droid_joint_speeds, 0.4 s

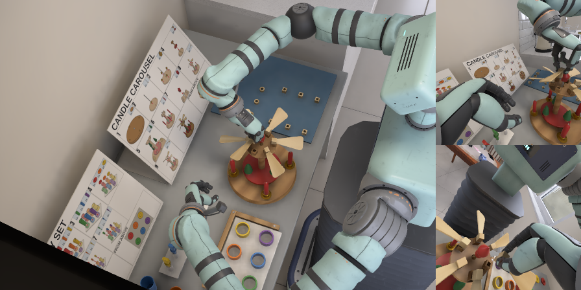R joints 76 24 -65 78 154 -114 -52, 375 17 1069, -5 1 -100, -93 37 5, 2, tips 13 28 104, 13 48 105, 6 38 53. L joints 35 69 -36 106 125 -60 21, 424 199 1068, -34 -51 -79, -84 55 1, 16, tips 13 -25 105, 18 -54 105, 3 -53 105. Torso joints 365. Base. Camera 105 699 2453, 23 -41 -89, -93 -35 -8

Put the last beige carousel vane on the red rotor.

[-0.05, -0.17, -0.06, -0.17, -0.04, -0.12, -0.18, 1.00, 0.000, 0.000, 0.000, 0.000, 0.000, 0.000, 0.000, 0.000, 0.000, 0.00, 0.00, 0.00, 0.00, 0.00, 0.00, 0.00, 0.79, 0.000, 0.000, 0.000, 0.000, 0.000, 0.000, 0.000, 0.000, 0.000, 0.000, 0.000, 0.000, 0.000]
